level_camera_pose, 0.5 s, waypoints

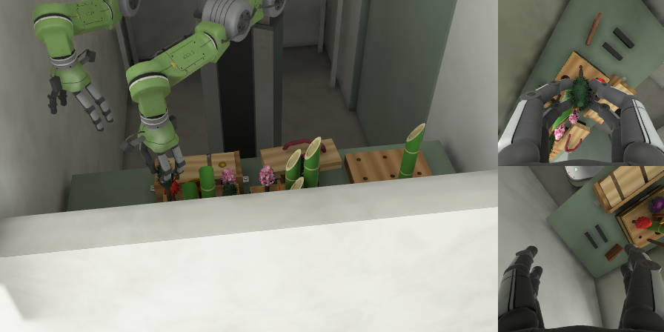R -444 884 1094, 0 100 0, 88 0 -48, 126, tips 18 -74 147, 18 74 147, -18 74 147, -18 -74 147. L -226 934 941, 0 100 0, -66 0 75, 23, tips 19 19 146, 18 -20 146, -18 -20 146, -18 19 146. Base. Camera 1188, -2 70 71, 100 3 0
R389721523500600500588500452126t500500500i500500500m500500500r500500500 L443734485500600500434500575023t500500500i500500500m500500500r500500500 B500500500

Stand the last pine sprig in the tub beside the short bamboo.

L443742485500600500434500575008t500492497i502512496m502513496r502487496
